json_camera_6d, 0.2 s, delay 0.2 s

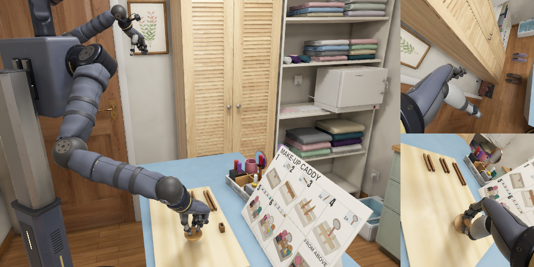R -24 303 876, 2 95 32, 61 -27 74, 12, tips 15 33 124, 23 59 125, 6 60 125, -10 40 58, -21 40 53. L -329 -433 1493, 3 95 32, -49 29 -82, 96, tips 15 12 123, 21 -106 124, 4 -106 125, -13 -107 122, -28 -104 102. Base. Camera 632, -3 -95 -32
{"right": {"position": [-0.024, 0.303, 0.876], "rotation": [-0.789, -0.178, 0.588, 0.614, -0.267, 0.743], "gripper": 0.012, "thumb": [0.015, 0.033, 0.124], "index": [0.023, 0.059, 0.125], "middle": [0.006, 0.060, 0.125], "ring": [-0.010, 0.040, 0.058], "little": [-0.021, 0.040, 0.053]}, "left": {"position": [-0.329, -0.433, 1.493], "rotation": [0.872, 0.134, -0.471, -0.489, 0.289, -0.823], "gripper": 0.096, "thumb": [0.015, 0.012, 0.123], "index": [0.021, -0.106, 0.124], "middle": [0.004, -0.106, 0.125], "ring": [-0.013, -0.107, 0.122], "little": [-0.028, -0.104, 0.102]}, "base": [0.000, 0.000, 0.000]}

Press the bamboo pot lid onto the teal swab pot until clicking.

{"right": {"position": [-0.023, 0.259, 0.866], "rotation": [-0.789, -0.178, 0.588, 0.614, -0.267, 0.743], "gripper": 0.000, "thumb": [0.015, 0.046, 0.120], "index": [0.022, 0.053, 0.123], "middle": [0.006, 0.055, 0.122], "ring": [-0.011, 0.042, 0.056], "little": [-0.021, 0.042, 0.051]}, "left": {"position": [-0.329, -0.433, 1.493], "rotation": [0.872, 0.134, -0.471, -0.489, 0.289, -0.823], "gripper": 0.096, "thumb": [0.015, 0.012, 0.123], "index": [0.021, -0.106, 0.124], "middle": [0.004, -0.106, 0.125], "ring": [-0.013, -0.107, 0.122], "little": [-0.028, -0.104, 0.102]}, "base": [0.000, 0.000, 0.000]}
